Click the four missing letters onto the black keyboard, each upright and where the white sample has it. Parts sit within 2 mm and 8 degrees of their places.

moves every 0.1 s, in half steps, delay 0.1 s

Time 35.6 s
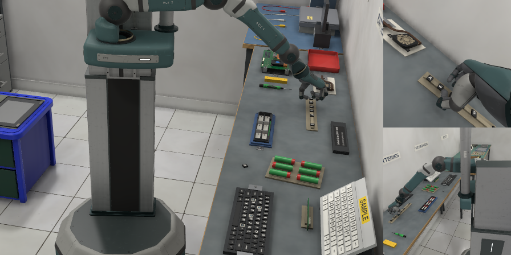C528 R630726735504599515600498491015t518526606i517568608m506543574e528623719

R501516502502502493500
hold
R500502500
hold
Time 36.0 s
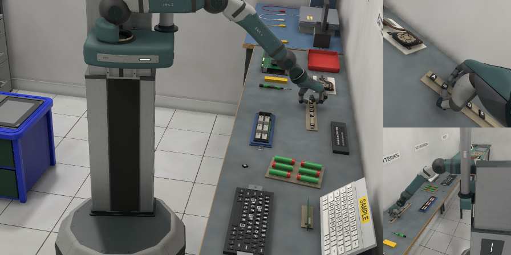C528 R631728736508598516599494490015t518526606i517568608m506543574e529625719

hold
hold
Rt500505500i501495499
hold
Ri501495500
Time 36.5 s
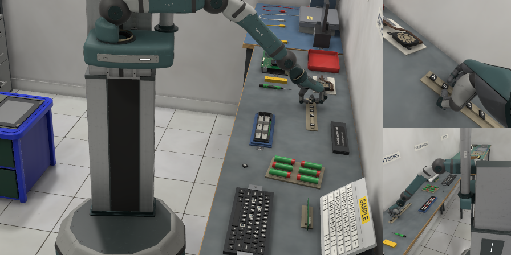C528 R631728736508598516599494490010t518529606i518565607m506543574e529625719

Ri500495500
Rt500501500i500495500
Rt500502500i500495500
Rt500503500i501495500
